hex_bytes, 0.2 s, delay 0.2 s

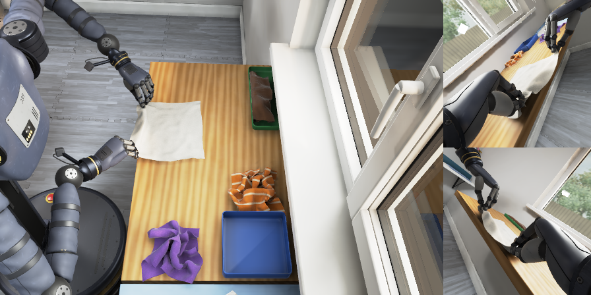R -234 1042 746, 46 75 47, 53 -66 54, 0, tips 16 41 125, 19 52 126, 4 46 125, -12 46 122, -28 48 110. L -216 1037 944, 30 91 -30, -65 42 63, 0, tips 16 -39 125, 22 -51 126, 4 -47 126, -13 -47 122, -27 -49 109. Base. Camera 1846, 4 80 59, 100 -5 0

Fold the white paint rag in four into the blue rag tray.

80E7E87FD800800800FFF800800800800800800800800800800800800800800800808809803800800800FFE800800800800800800800800800800800800800800800800800800
